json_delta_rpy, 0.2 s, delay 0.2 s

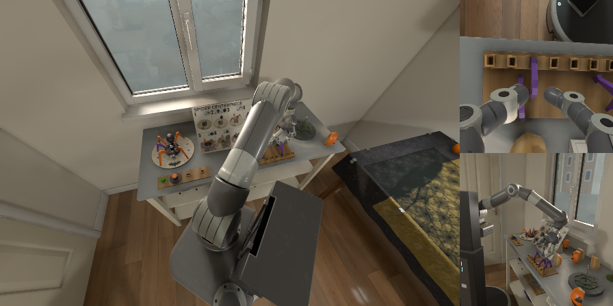R -33 -616 118, -17 30 -94, 75 66 7, 17, tips 0 -21 176, 30 125 157, 0 19 179, -30 125 157. Base. Head -63 53. Camera -26 90 829, 27 -54 -80, -89 -45 0

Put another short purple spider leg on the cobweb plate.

{"arm": {"position": {"x": -0.4, "y": 0.2, "z": -9.7}, "rotation": {"roll": 0.1, "pitch": -0.2, "yaw": -0.3}}}
